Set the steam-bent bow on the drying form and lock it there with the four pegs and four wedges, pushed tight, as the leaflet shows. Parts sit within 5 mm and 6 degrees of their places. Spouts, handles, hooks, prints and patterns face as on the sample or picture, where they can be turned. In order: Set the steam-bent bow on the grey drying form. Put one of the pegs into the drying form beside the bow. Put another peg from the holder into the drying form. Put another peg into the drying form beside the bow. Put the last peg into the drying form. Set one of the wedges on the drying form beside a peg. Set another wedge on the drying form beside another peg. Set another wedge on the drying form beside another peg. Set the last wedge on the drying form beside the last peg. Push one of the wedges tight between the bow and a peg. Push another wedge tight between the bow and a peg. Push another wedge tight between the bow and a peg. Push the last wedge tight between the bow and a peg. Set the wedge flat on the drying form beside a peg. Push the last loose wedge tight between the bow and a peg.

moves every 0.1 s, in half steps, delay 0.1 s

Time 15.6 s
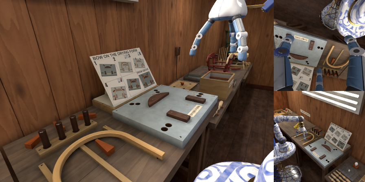C522 R562516365500600499421500439142t500418647i571541647m429541647e584455288

hold
R500494500
R500480500e500482500
R500464500e500464500
R500454500e500454500
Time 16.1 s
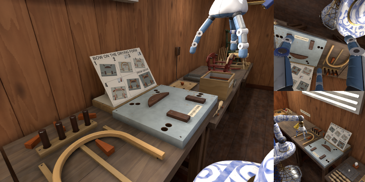C522 R562511365500600499421500439142t500418647i571541647m429541647e584451288

R500450500e500456500
R500452500e500458500
R500462500e500458500
R500480500e500466500
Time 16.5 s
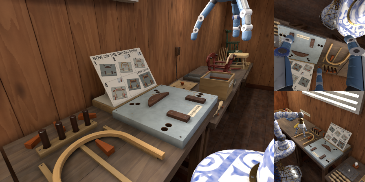C522 R562502365500600499421500439142t500418647i571541647m429541647e584442288

hold
hold
hold
hold
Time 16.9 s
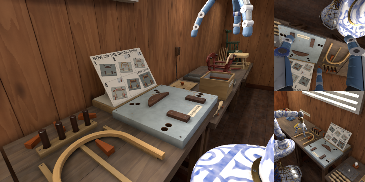C522 R562501365500600499421500439142t500418647i571541647m429541647e584440288

hold
B501500502
B502498509
B504496518
B505495528
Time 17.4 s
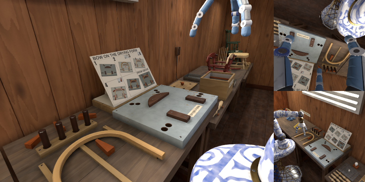C522 R560501366500600499422500437142t500418647i571541647m429541647e584440289

B507494537
B509492545
B512490554
B513489560
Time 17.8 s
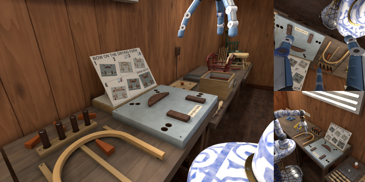C522 R549501368500600499431500428142t500418647i571541647m429541647e583440295

B514489566
B515488570
B516487575
B517486579
